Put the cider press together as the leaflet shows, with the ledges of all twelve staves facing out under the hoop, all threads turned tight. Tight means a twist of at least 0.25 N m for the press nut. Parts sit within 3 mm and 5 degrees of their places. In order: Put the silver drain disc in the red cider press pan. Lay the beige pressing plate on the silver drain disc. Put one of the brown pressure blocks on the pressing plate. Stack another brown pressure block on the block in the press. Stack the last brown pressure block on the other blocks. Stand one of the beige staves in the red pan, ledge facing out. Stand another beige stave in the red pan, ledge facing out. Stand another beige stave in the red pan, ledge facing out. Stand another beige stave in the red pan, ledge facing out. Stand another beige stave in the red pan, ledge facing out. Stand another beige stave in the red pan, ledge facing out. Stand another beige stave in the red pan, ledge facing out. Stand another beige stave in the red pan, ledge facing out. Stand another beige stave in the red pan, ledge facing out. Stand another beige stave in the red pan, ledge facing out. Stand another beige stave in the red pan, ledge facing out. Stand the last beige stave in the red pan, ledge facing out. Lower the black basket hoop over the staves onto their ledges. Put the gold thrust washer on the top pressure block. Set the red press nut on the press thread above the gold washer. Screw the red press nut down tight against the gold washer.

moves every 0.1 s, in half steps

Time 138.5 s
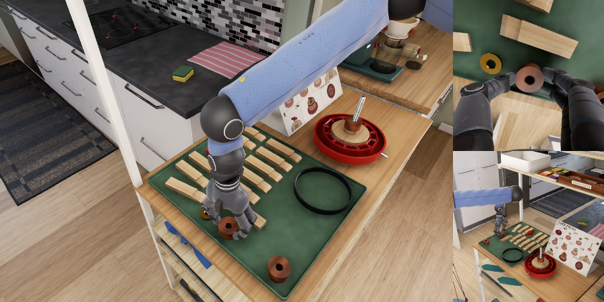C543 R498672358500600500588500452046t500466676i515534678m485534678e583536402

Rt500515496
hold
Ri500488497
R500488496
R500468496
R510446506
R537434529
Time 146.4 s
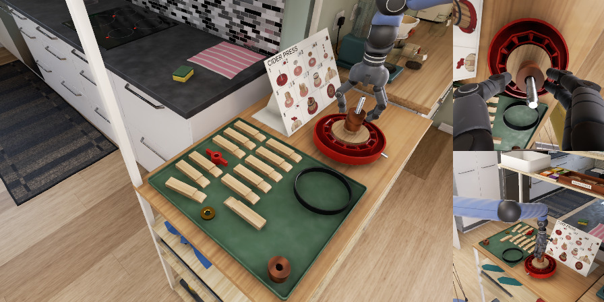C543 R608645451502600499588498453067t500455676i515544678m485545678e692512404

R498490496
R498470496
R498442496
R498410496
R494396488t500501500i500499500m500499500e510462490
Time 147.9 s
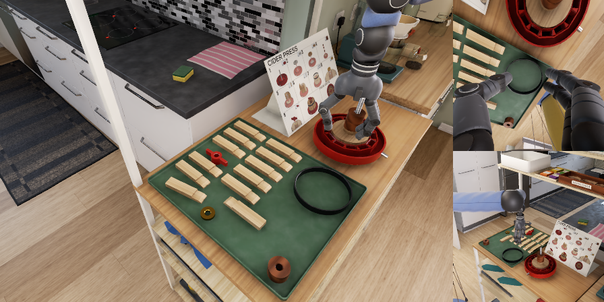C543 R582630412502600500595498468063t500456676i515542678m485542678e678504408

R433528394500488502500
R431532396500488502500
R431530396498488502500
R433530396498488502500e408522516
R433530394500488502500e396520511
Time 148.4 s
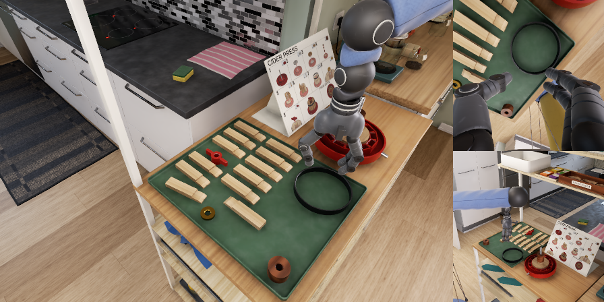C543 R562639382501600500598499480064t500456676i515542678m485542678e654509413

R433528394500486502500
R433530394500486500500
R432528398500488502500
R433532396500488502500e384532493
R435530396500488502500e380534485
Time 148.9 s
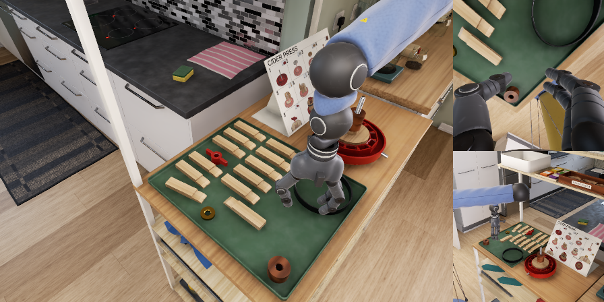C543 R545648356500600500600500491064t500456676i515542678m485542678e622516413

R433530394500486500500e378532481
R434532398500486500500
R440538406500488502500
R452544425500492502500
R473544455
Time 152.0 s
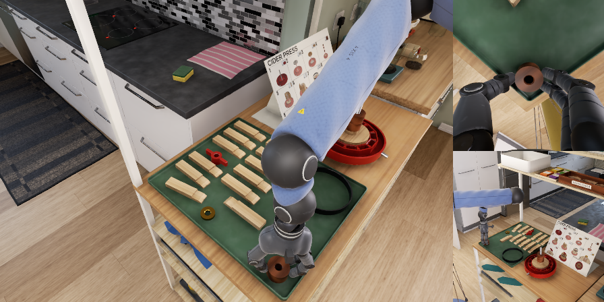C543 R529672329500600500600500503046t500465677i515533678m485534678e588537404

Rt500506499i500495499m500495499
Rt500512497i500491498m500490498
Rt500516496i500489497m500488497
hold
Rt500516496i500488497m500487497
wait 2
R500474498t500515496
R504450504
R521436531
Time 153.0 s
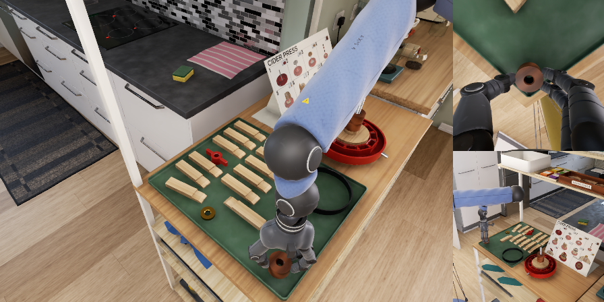C543 R529666330500600500600500503046t500465676i515533678m485533678e589534405

R541434559
R558440585e621438537
R568448600e635444533
R569454604e639448527
R568456600e640458519
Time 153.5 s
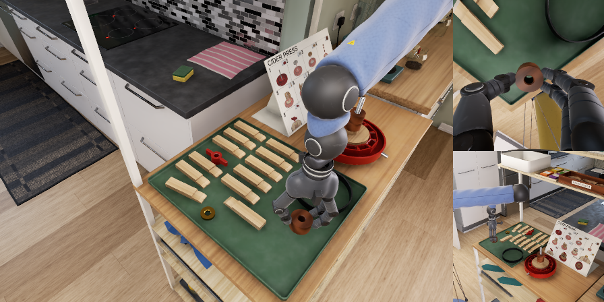C543 R546652355500600500600500503046t500465676i515533678m485533678e618520413

R564448602e638456511
R568454600e634462503
R570454602e634464497
R567454604e626466491
R567454604500502498500e622470487
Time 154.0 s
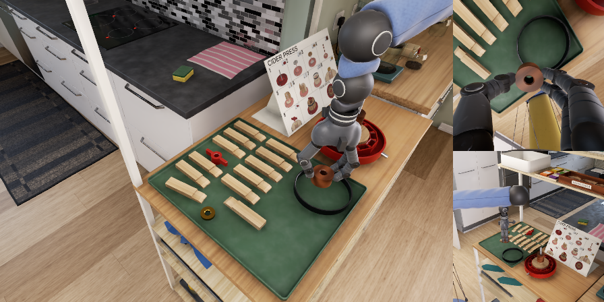C543 R563640382500600500600500503046t500465676i515533678m485533678e652509413

R570456602e611474481
R568454602e605476479
R568454602e597482476
R567452604e589486476
R570456602e583486474
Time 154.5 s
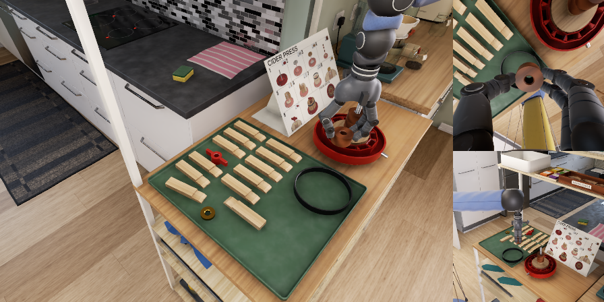C543 R580630407500600500600500503045t500465676i515533678m485533678e679503407

R570456602500500500500e571488474
R568458602e563490476
R567456604
R570460602
R566462600
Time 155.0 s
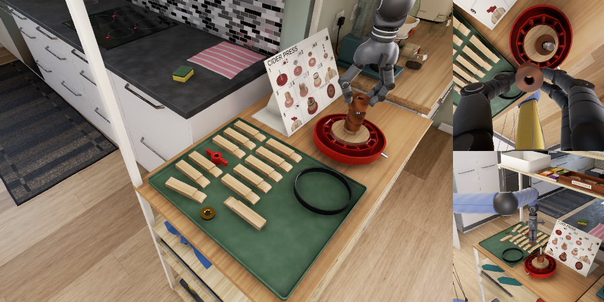C543 R600619438499600499600501503045t500465676i515533678m485533678e695500401

R562468592e518494490
R542486567
R525506539
R510512514
hold
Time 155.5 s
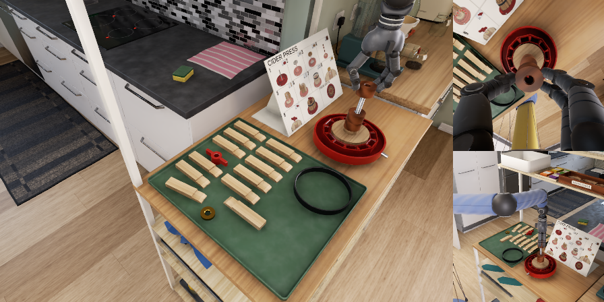C543 R608618451500600499600500503045t500465676i515533678m485533678e698500399

R498496496
hold
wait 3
R498496496
hold
hold
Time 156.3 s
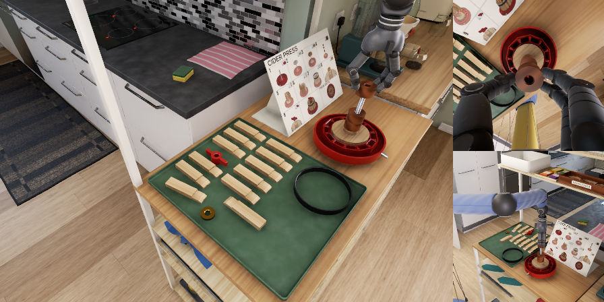C543 R608618451500600500600500503045t500465676i515533678m485533678e698500399

R498496496
hold
R498498496
R498502496502500498500
R498506496
R498508496
R498508496
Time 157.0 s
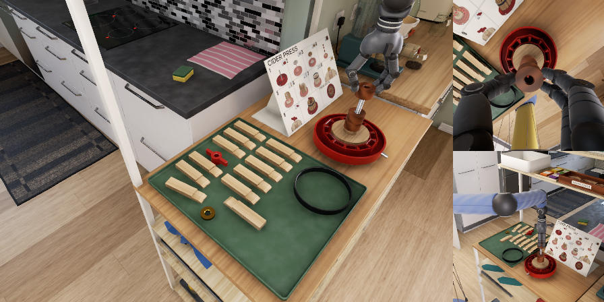C543 R608620451501600500600499503045t500465676i515533678m485533678e697500400

R498508496
R498508496
R500508496
R500506496
R500508496
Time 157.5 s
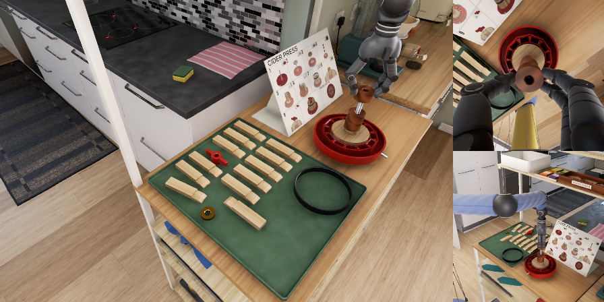C543 R608623451501600500600499503045t500465676i515533678m485533678e697502400

R498506498
hold
R498496496
hold
hold
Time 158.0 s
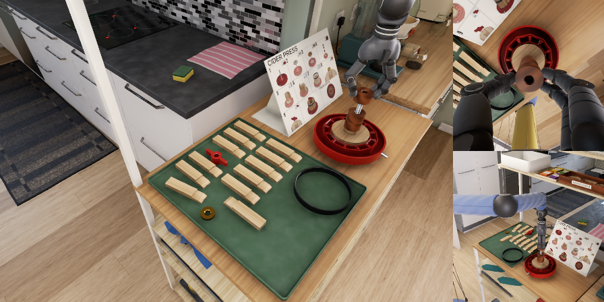C543 R608624451501600500600499503045t500465676i515533678m485533678e697502401

R498512496
R498530496
R498546498e486520510
R498550498
R498538496
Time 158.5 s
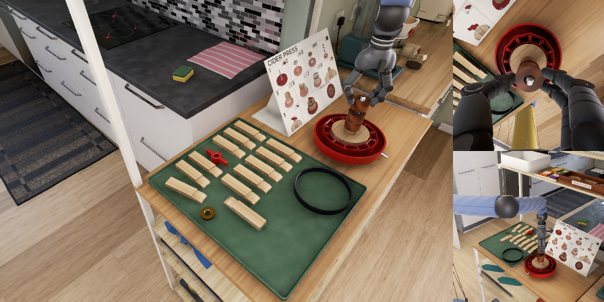C543 R608633451501600500600499503045t500466676i515533678m485534678e695505402

R500522496
R500508496
hold
hold
Rt500511497i500491498m500490497
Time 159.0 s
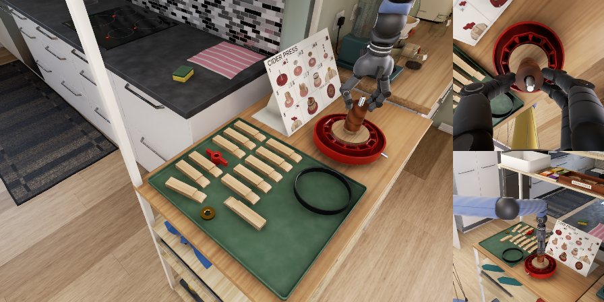C543 R608636451501600500600499503047t500465676i515534678m485534678e695507402

Rt500504499i500497499m500497499
Rt500499500i500501500m500501500
Rt500498500i500502500m500502500
Rt500497500i500503500m500503500
Rt500496500i500504500m500504500
Rt500491500i500509500m500510500
Rm500508500
Rm500505500
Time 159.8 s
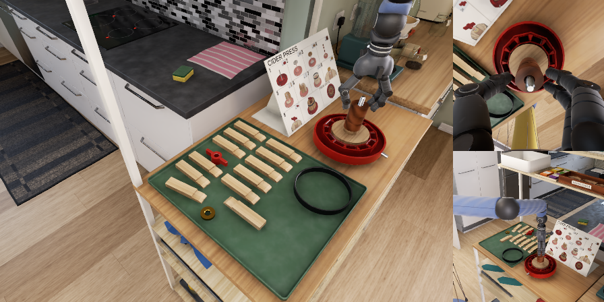C543 R608636451501600500600499503066t500455676i515543678m485544678e695507402

hold
R498492498
R498474498
R498450496t500504500i500496500m500496500
R494418490500504500500t500512500i500488500m500488500
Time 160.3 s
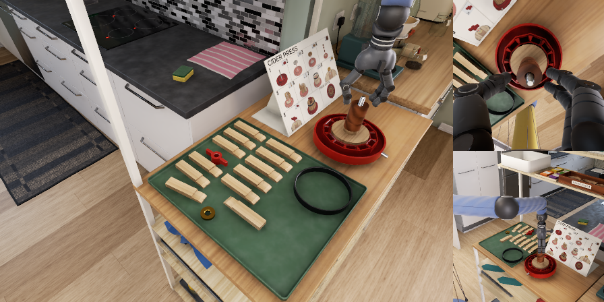C543 R608630451501600501600499502064t500456676i515542678m485543678e696505402

R485400478500512500500t500512500i500488500m500488500e500460492
R459416451500534498500t500501500i500499500m500498500
R432448424500556498500t500502500i500498500m500497500
R414478412500568500500t500503499i500498499m500497499
R410494412500570500500t500510498i500492499m500492498e449502521
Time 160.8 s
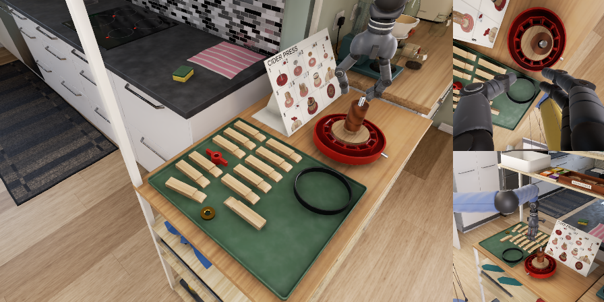C543 R593615435501600501592500462045t500466676i515534678m485533678e692499402

R406512414500570500500t500503500i500496500m500497500e431506526
R402524416500570500500t500503500i500497500m500496500e425510528
R400536420500568502500t500498501i500500501m500501501e413524530
R400544426500564502500e409534530
R400548429500562502500e407538528
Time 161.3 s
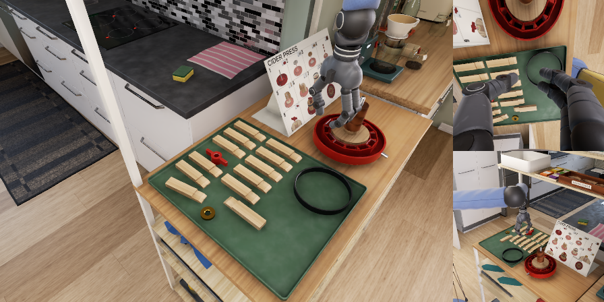C543 R568624415501600501554500416040t500468676i515531678m485530678e671502409

R400552431500562502500e403540524
R402552432500562502500e403544520
R402552434500562502500e402548516
R402554434500562502500e400550512
R402556434500562502500e394554505
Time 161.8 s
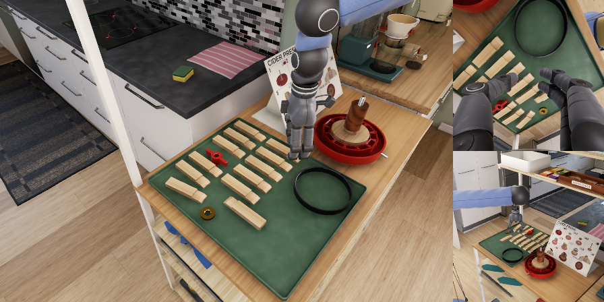C543 R542639398501600500501500400040t500468676i515531678m485530678e643512414

R400554433502560502500e396554501
R400554433502560502500
R402554434502560502500
R402556434500560502500
R407560440502556502500e402564480
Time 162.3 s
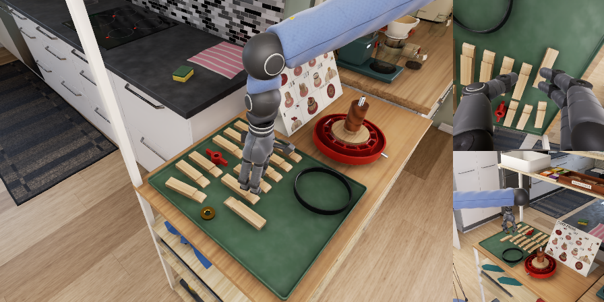C543 R516654381501600500449500414040t500468676i515531678m485531678e614528412

R417562446502550502500e415560478
R445558463502534502500
R475550479500518502500
R494528494
R502512498
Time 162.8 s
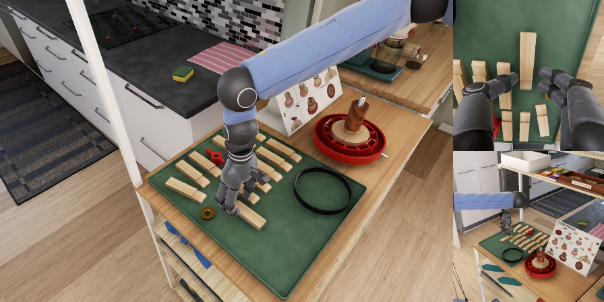C543 R506667375501600500432500427040t500468676i515531678m485531678e600540408

hold
hold
R502500498
R504504500
R504512500
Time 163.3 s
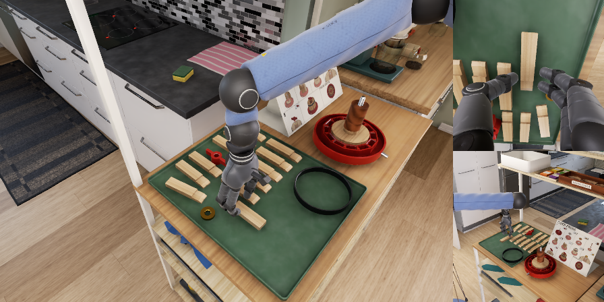C543 R507668376500600500432500427040t500468676i515531678m485531678e600540408

R500518498
R500526496
R500530496
R500526496
R498516498
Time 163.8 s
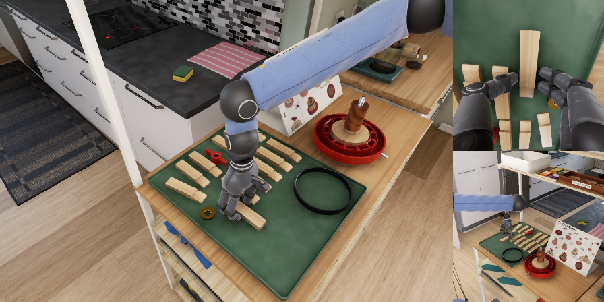C543 R507675375500600500432500427040t500468676i515531678m485531678e600545407

R500506498
hold
hold
hold
Rt500504500i500494500m500495500
hold
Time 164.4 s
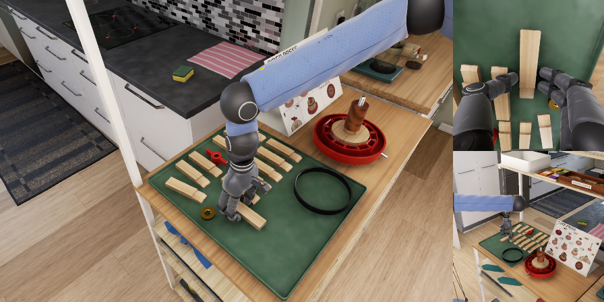C543 R507675376500600500432500427038t500469676i515529678m485530678e600546407

Rt500504500i500494500m500495500
Rt500504501i500494500m500495500
Rt500504500i500494500m500495500
Rt500499500i500499500m500498500
Rt500507498i500494498m500495498
Rt500514495i500490496m500491496
Rt500519493i500486495m500487495
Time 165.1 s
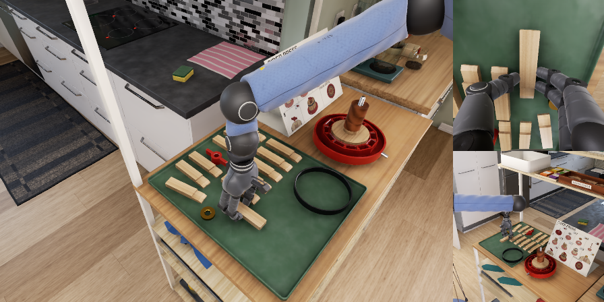C543 R507675376500600500432500427028t500473677i515523678m485523678e600546407

hold
Rt500518494i500486495m500487496
hold
hold
R502478498502498502500
R510458502502496504500e524466511
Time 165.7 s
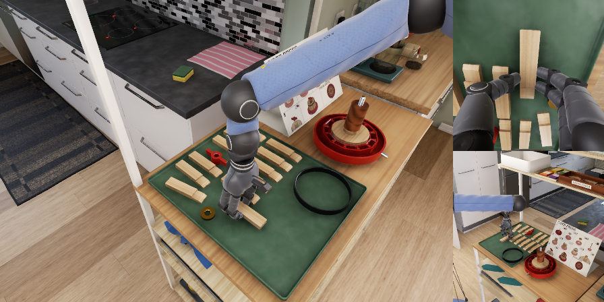C543 R507673376499600501433500426026t500474676i515523678m485523678e601545408

R536448511502494514500e569446524
R562450516501490522500
R578456520501486528500
R576462520499486528500
R572470520499486528500
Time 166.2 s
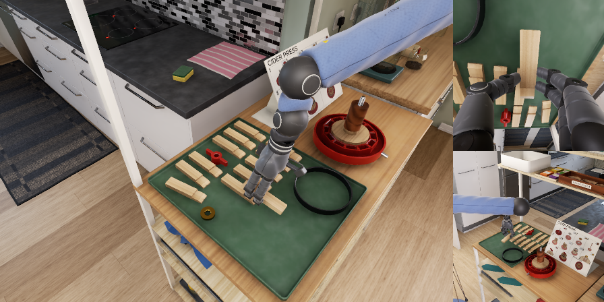C543 R521662380481598501440489420026t500474676i515523678m485523678e631536414

R570472520501486528500e670502498
R572474520503486528500e672506486
R572474520503488528500e675508476
R573476522503488528500e679516464
R573478524503488530500e677516452
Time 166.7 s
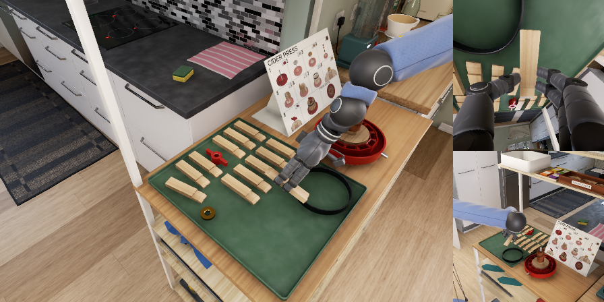C543 R541655387455589500456478413026t500474676i515523678m485523678e674537410

R575480524505486530500e667512442
R575482522507486530500e658512434
R577480524507488532500e654510424
R581482526507488534500
R587482528509488536500
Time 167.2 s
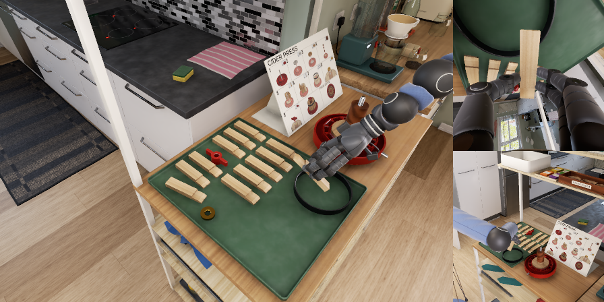C543 R559651394435576499471474408026t500474676i515523678m485523678e714540393

R595484530511486540500
R603484533513486544500
R611490535517486548500
R617498537519488552500
R615512533521490555500
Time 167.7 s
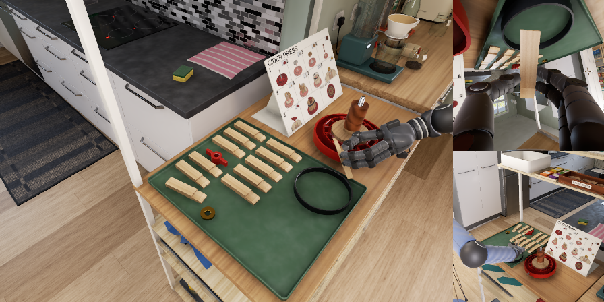C543 R589647404409541498494481402026t500474676i515523678m485523678e743540369

R607524527521492553500e508522486
R594532520519494548500e486538510
R576532518517494542500
R566536510515496536500
R546538503511498528500
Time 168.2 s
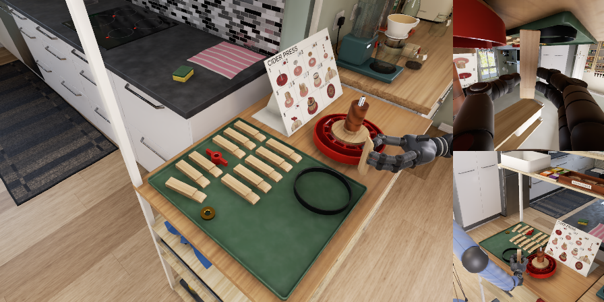C543 R611654410400506497503497400026t500474676i515523678m485523678e742548369

R526542499508498518500
R506532496
R498514496
hold
hold
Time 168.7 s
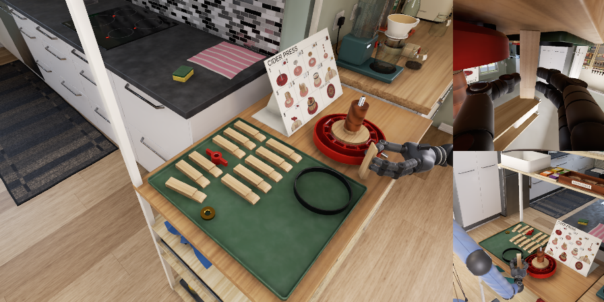C543 R613659410400501496504499400026t500474676i515523678m485523678e737557372

hold
hold
hold
R498498500
hold
R498496498
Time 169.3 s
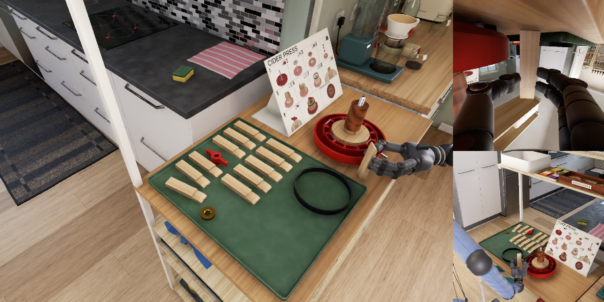C543 R613660410400501496504499400026t500474676i515523678m485523678e737557372

hold
hold
R498500496
R498504496
R498508498
R500508498
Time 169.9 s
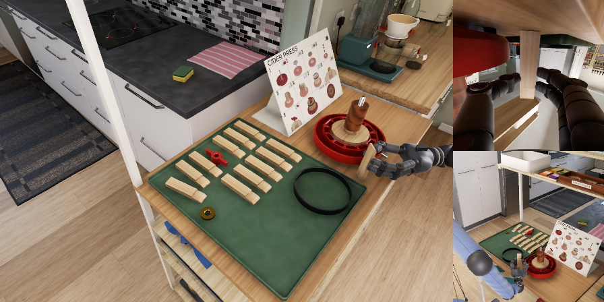C543 R612661410400500496504499400026t500474676i515523678m485523678e736558372

R500496496
hold
hold
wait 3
Rt500514495i500488496m500490497
Rt500505499i500495499m500496499
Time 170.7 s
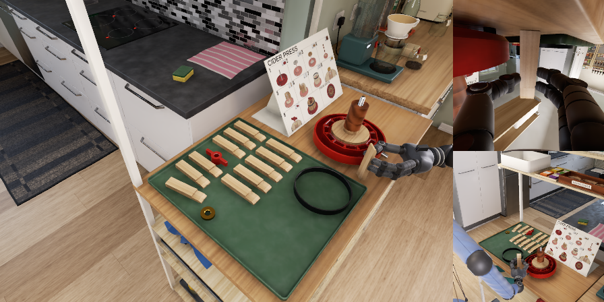C543 R613661410400500496504499400026t500474676i515523678m485523678e736558372

Rt500499500i500501500m500501500
Rt500498500i500502500m500502500
Rt500497500i500503500m500503500
Rt500497500i500504500m500504500
Rt500495500i500507500m500506500
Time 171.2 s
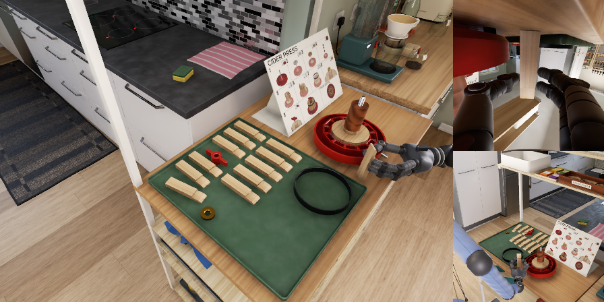C543 R613661410400501496504499400035t500470677i515527679m485528678e736558372

Rt500497500
hold
hold
R502496498
R518492498
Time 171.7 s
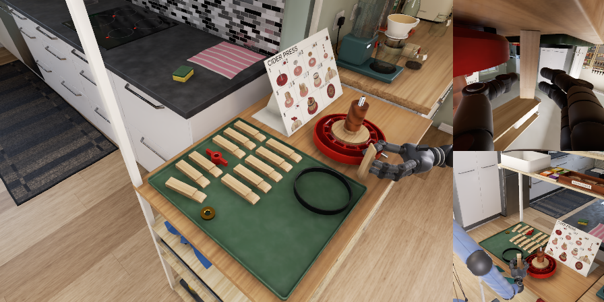C543 R613660410400500496504499400042t500467677i515532679m485532678e736558372

R536486499498502500500
R548468499492510492500
R546446499484518482500
R532430497477526473500
R512426494471528469500
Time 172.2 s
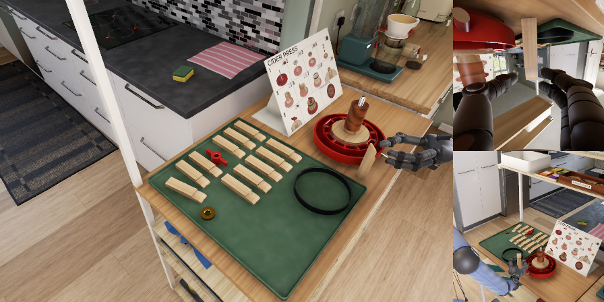C543 R623650411402514510488486402042t500467677i515532679m485532678e750543361

R500422494469532465500
R498418496467534461500
R496422496465534459500t500509500i500490500m500491500
R490434496463536459500t500502499i500497499m500498499
R482456498463536459500t500508498i500493498m500494499
